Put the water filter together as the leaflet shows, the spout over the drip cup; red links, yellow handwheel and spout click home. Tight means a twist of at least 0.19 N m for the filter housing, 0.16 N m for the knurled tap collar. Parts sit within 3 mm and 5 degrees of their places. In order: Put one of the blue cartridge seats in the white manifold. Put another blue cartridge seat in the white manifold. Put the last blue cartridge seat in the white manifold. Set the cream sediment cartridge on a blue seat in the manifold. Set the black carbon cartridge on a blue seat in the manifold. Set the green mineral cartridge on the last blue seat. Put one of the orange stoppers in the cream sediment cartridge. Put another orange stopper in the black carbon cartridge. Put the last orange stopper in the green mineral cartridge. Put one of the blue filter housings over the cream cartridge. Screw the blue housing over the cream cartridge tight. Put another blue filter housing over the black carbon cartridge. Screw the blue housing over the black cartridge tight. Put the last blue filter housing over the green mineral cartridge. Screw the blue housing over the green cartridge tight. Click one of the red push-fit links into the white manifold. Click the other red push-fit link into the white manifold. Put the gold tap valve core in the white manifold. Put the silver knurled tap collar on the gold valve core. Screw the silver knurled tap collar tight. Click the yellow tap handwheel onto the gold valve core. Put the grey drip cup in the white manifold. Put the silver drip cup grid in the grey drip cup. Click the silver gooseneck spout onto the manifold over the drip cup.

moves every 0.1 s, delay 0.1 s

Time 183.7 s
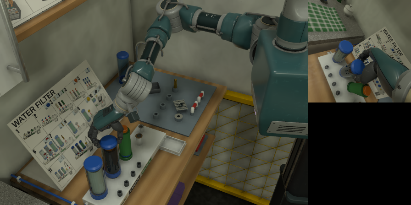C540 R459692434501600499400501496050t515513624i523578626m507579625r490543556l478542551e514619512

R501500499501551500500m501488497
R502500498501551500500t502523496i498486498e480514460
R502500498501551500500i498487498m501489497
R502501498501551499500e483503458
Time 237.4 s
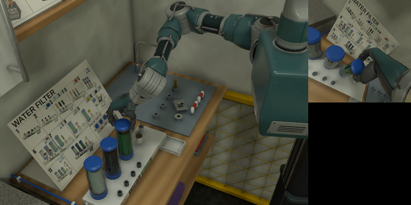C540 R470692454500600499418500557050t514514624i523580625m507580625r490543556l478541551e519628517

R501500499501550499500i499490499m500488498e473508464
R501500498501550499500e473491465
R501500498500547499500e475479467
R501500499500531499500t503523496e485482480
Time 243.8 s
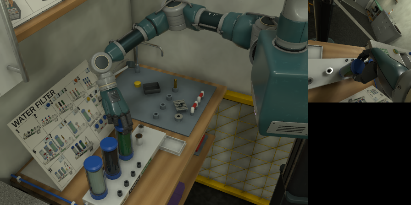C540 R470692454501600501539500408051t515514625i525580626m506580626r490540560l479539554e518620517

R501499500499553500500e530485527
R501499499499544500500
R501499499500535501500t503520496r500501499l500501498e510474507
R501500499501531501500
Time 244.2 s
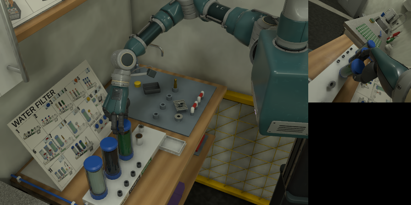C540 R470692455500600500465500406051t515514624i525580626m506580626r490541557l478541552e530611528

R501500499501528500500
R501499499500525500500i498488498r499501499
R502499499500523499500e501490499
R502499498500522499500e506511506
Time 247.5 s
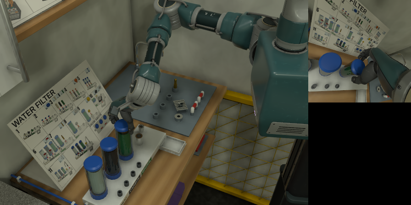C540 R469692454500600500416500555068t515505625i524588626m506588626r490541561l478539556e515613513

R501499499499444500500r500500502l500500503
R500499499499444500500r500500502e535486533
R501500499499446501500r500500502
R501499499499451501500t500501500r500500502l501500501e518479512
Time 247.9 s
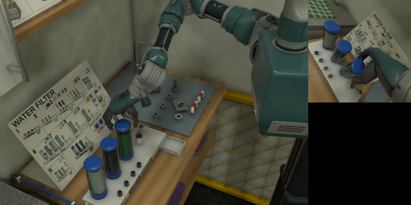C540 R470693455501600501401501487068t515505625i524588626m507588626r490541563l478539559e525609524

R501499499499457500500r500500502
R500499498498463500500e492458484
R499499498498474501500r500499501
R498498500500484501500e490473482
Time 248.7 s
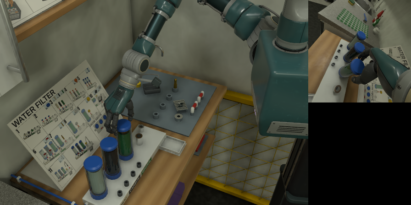C540 R469693454500600500441500419067t515506624i524588626m507588626r490540566l479539559e526593522

R502499499500487500500
R502499499500487500500e509532514
R501500498500483500500
R501500498500472500500e502545506
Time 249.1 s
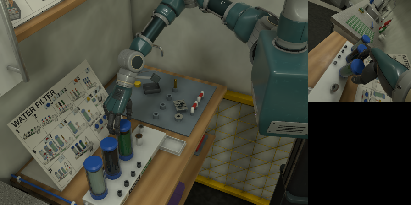C540 R469692455500600500455500411067t515506625i524588626m507588626r490540566l479539559e529603527

R501500498500462500500
R501500500500454500500
R500499498500448501500
R500500497500445501500
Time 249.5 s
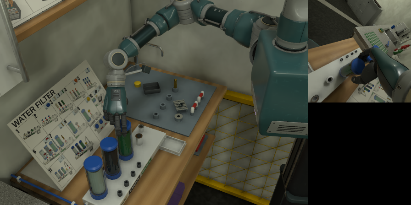C540 R470693455500600500511500401067t515506625i524588626m507588626r490540566l479539559e526618525

R501500497500444500500e464506461
R501499498501444500500
R501499498501444501500e470498459
R501500499501444501500e473493459
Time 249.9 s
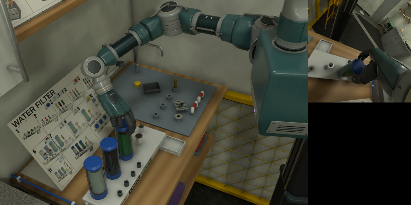C540 R470693454500600499585499447067t515506625i524588626m507588626r490540566l479539559e511621507

R501499499502444501500
R500498499502460500500
R501499499502482500500
hold
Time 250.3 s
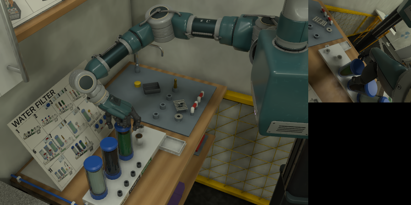C540 R470692454501600499600499500067t515506625i524588626m507588626r490540566l479539559e505620497

R501500500501499501500
hold
Rm500499500
R501500498501501500500t500504500i500496500m500495500
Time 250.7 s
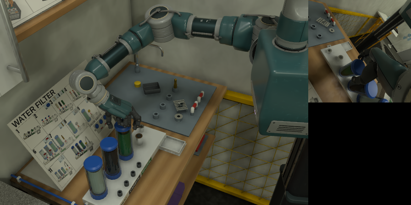C540 R470693454500600500600500501067t515506625i524588626m507588626r490540566l479539559e505619497

R501500499500502500500e499498499
R501500499500502500500t500504500i500496500m500495500
R501498499500503500500t500504500i500496500m500494500
R501499498500503500500t500504500i500496500
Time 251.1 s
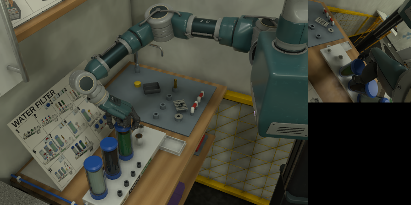C540 R470692454500600500600500498057t515511625i524583626m507582626r490540566l479539559e505619497

R501500499500503500500t500504500i500495500m500494500
R501500499500506500500t500501500i500499500m500498499
R500500499500510500500t501508499i499496499m499495498r500500499l500500499
R500500499500524501500t501516498i499493499m499492498r500500497l500500497
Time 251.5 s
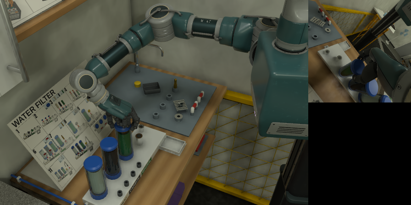C540 R470693454500600500599500489053t515512624i524581626m507580625r490540566l479539559e505619498

R500500499500542500500t502520497i499490499m499489498e514503525
R501499500500552500500t501519497r500500497l501500497
R501499500500555500500t501520497i499488499m500488497r500500497e525500537
R501499500500555500500l501501498
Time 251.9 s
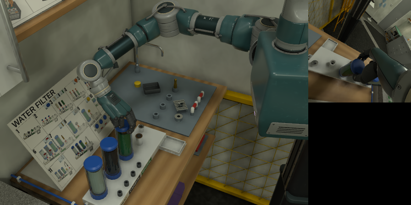C540 R469693454500600500571500429051t515514624i524580625m506579625r490540562l479539556e513620511

R501499499500556500500r500500497l500500498e532495537
R501500500500556500500l500500498
R501499500500555501500r500501497l500500498e532487530
R502499499499548501500
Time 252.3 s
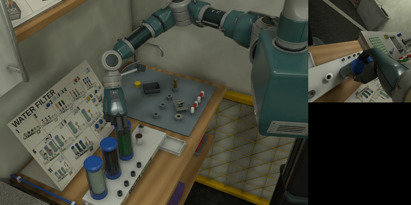C540 R469693454501600501498501400051t515514624i524580626m506579625r490540559l479540553e526616525

R501499499499538501500
R501499499500532500500t502521497r500501499l500501499e505470502
R501500499501529500500
R502499499501526500500
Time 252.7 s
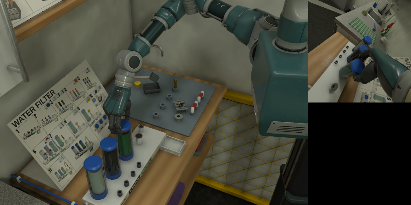C540 R469693454500600500450500414051t515513624i524579626m506579625r490541557l478541552e529605527

R502499499500523500500r499501499l500501499e498481496
R503499498500521500500e503501503
R503499498499520500500e509519511
R502499498500520500500e510527512
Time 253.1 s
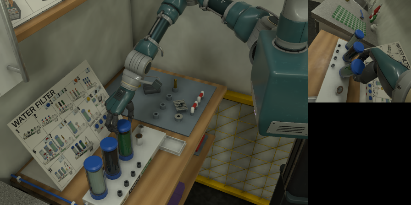C540 R469693454500600500428500431051t514513624i524579626m506579625r490542556l478542551e529601527

R502500498501528500500t504521497r500501499e509540510
R502500498501540500500
R502499499500549500500e495541495
R501499498500554500500
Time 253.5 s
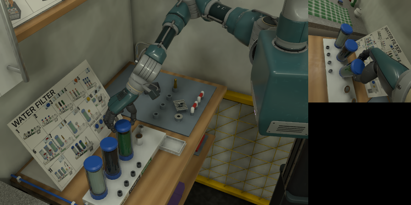C540 R469693455500600500404500470051t514514624i524579626m506579625r490543556l478542551e532615530

R501499498501556500500e470523473
R501499497501556499500
R501499497501556499500e464511462
R501500498501556499500
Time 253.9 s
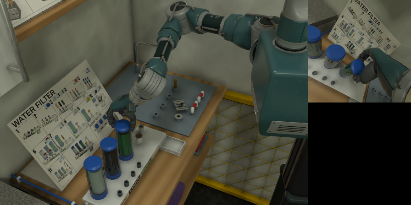C540 R469693455500600499412501548051t514513624i524579626m506579625r490543556l478542551e522626521

R501500498501556499500e470506460
R502500497501556499500t505522496i499490498m500489498e471490461
R502499497501546499500e477483468
R501499498501525499500
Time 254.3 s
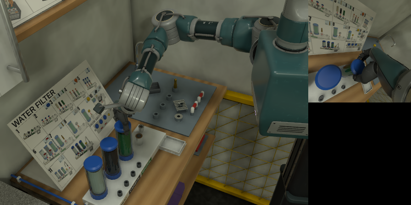C540 R470693454499600500478500598051t514514624i524580625m506579625r490543556l478542551e508625502

R501499498
hold
hold
R501499498500499499500t502512499i499494500m500493499e499493500
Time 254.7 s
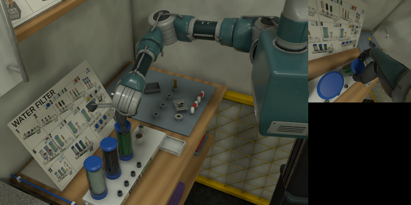C540 R470693454499600500485500599051t515514624i524580625m506579626r490543556l478542551e507624501

R501499498500498499500t500501500i500499500m500499500e498489499
R501499498500498499500t500499500i500501500m500501500e498488499
R501499498500497499500t500499500i500501500m500502500e499490500
R501499498500493499500t500498500i500502500m500502500
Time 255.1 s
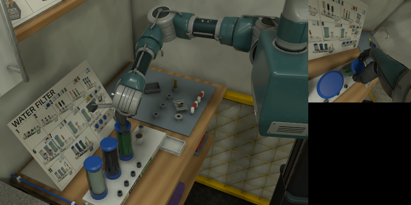C540 R470693454499600500482500598055t514512624i523582625m506581626r490543556l478542551e506620500

R501500498500487499500t500498500i500502500m500502500
R501500499500471500500t500493500i500507500m500507500r500499502l500499501
R501499500500454500500t500494500m500508499r500498506l500500503e515483526
R502499500500446500500t501496500i500503500m500505499r500499504l500499504
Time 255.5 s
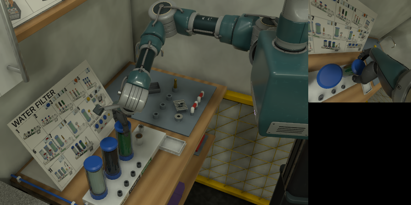C540 R469693454500600500445500583067t514506624i523588626m506588626r490541558l478541552e509616506

R502499499500444500500m500501500r500498504l501498506
R502499499500444500500m500499500r500499505
R501499499499444501500l501500502
R501499499499444501500m500499500r500501503l500500502e536488534
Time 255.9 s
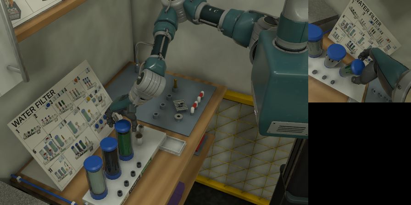C540 R469693454500600500402500518068t515505624i523588625m506589625r490540564l478539558e522611521

R501500500499445500500t500501500
R501500499499451500500r500500501e518477513
R500500498499457500500
R500499498499463500500l501500500e492459485
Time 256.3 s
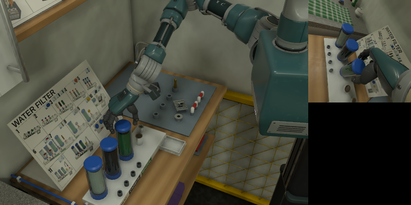C540 R470693454501600501411501454067t515506624i523588625m506588625r490540566l478539559e529606527

R499498499499474501500
R499498500499484501500e490470481
R500499501500488501500e494488490
R500499500500488501500e500505502
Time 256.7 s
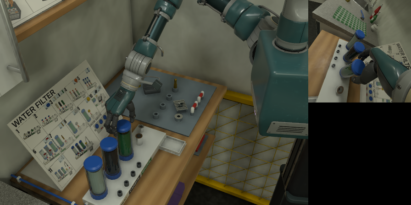C540 R469693454500600500434500425067t515506624i523588625m506588625r490540566l479539559e525590520

R501500498500487500500
R502501497500486500500
R502500499500487500500
R502499499500487500500
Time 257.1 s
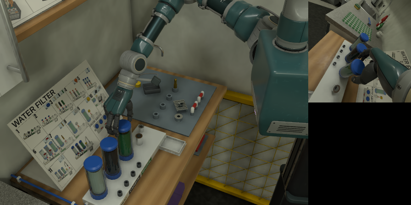C540 R469693455500600500449500414067t515506624i523588625m506588625r490540566l479539559e528601525

R501499498500480500500e503525506
R501500498500469501500
R501500498500460501500
R501500499500453500500e480523485
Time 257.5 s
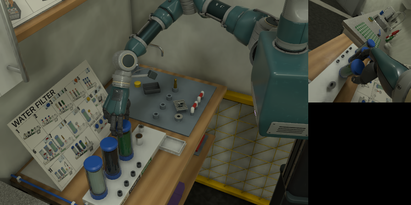C540 R470693454500600500480500402067t515506624i523588625m506588625r490540566l479539559e528609527

R500500498500448500500
R500499497500445501500e468511467
R501500498501444501500
R501500498501444500500e468502458
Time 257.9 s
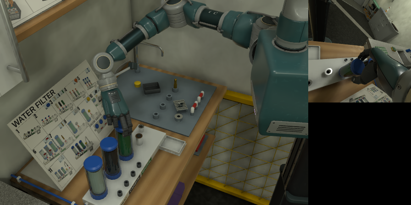C540 R469693454499600499561500421067t515506624i523588625m506588625r490540566l479539559e515617514

R502501499501444500500
R501499499502444501500e475500460
R501499499502446501500e481495464
R501499500502464500500
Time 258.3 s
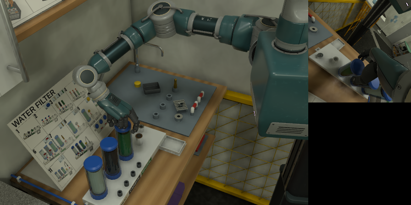C540 R470693454500600499598500479067t515506624i523588625m506588625r490540566l479539559e507618501

R501499500502485500500
hold
hold
hold
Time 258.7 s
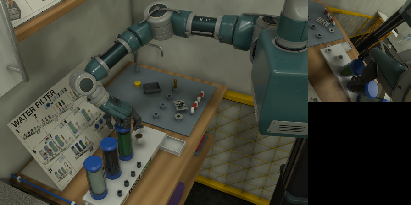C540 R470693454500600500600500501067t515506624i523588625m506588625r490540566l479539559e504616495

hold
R500499498500501500500t500505500i500495500m500495500
R500499499500502500500
R501500499500503501500i500495500m500495500
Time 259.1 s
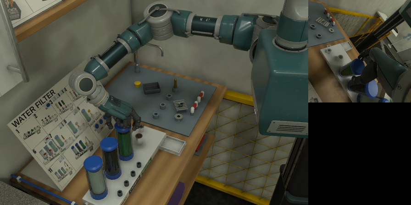C540 R469693454501600500600499500060t515509624i523584625m506584625r490540566l479539559e504617495

R501500499500503501500t500504500i500495500m500495500
R501500499500503500500t500504500i500495500m500495500
R501499499500504500500t500504500i500501500m500495500
R501499499500507500500t500501500i500499500m500499500
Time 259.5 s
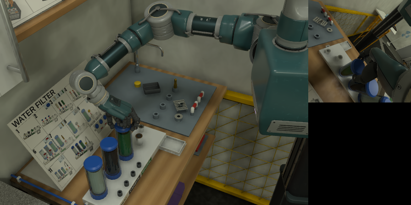C540 R470693454500600500600500496054t515512624i524581626m506581625r490540566l479539559e504617496

R501500499500513500500t500508499i500496499m500496499r500500499l500500499
R501500499500529500500t501516498i499491499m500493498r500500497l500500497e508503516
R501500499500545500500t502520497i499489499m500490498
R501499500500554500500r500500497l501500497e522500536
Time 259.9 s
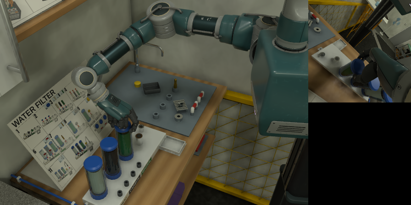C540 R469693454500600500590500457051t515514624i524581625m506580625r490540563l479540557e508618504

R501499500500555500500t502521497i499488499m500489498r500500497
R501500499500555500500l501501498e531497539
R501500499499556500500t503520497r500500497l500500498
R501499500499556500500l500500498e532489533
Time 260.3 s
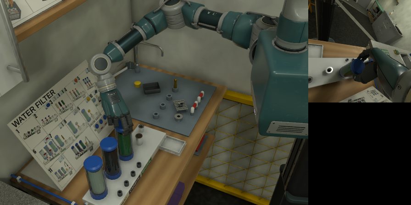C540 R469693454500600501541500409050t514514624i525580625m506579625r490540561l479540555e517617516

R501499500500554500500i498489499r500501497l500500498
R501500499500545501500
R502500498500536501500e511475507
R502500498500532500500r500501499l500501499
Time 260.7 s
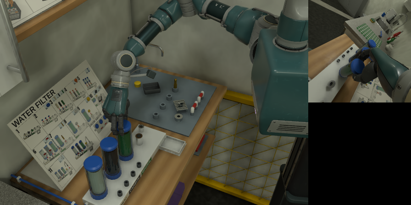C540 R469693455500600500466500406050t515514624i524580625m506579625r490541558l479540552e528608527

R501500498500527500500
R501499498500520500500
R501499498500515500500t503521497r499501499l500501499e489467481
R502500498500513500500e491476484
